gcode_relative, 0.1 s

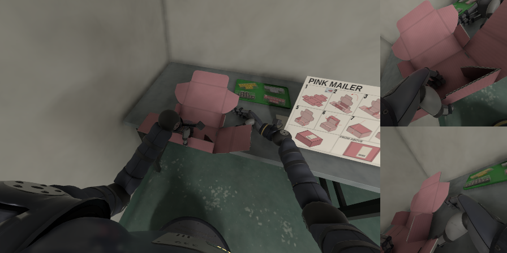R 654 -51 43, -7 95 -32, 98 13 15, 96, tips 15 -9 124, 21 104 125, 4 103 125, -13 104 122, -28 102 103. L 487 137 22, -13 -14 -98, -99 -1 13, 57, tips 15 -10 124, 21 -81 125, 4 -83 124, -12 -78 121, -27 -80 110. Base. Head 16 51. Camera 122 22 584, 61 18 -78, 28 -96 0

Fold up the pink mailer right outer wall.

T1 G91 G1 X-6.5 Y6.8 Z5.9 A2.3 B-1.2 C1.8 S96.0
T2 G91 G1 X0.0 Y0.0 Z0.0 A0.0 B0.0 C0.0 S56.5
